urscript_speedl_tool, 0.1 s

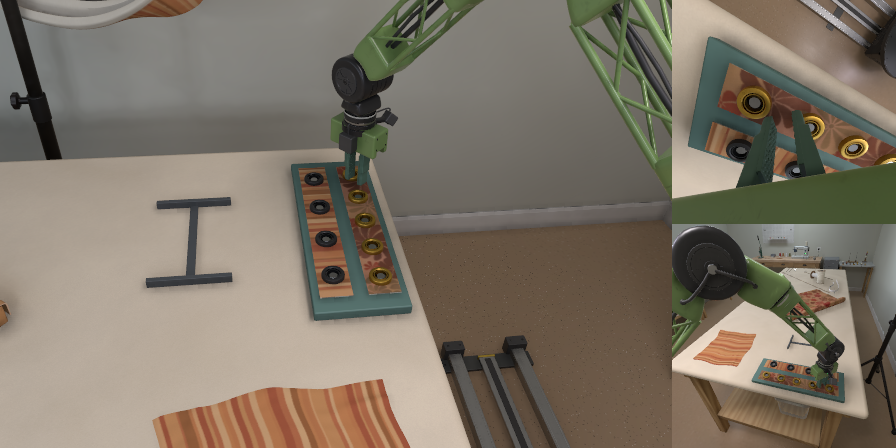R 71 744 1081, 0 100 0, 77 0 -64, 22. Base. Camera 784, 2 62 78, 100 -4 0

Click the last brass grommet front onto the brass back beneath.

speedl(in_tool([0.074, -0.081, 0.017, 0.00, 0.00, 0.00]), a=5)
rq_move(202)
set_base([0.000, 0.000, 0.00])
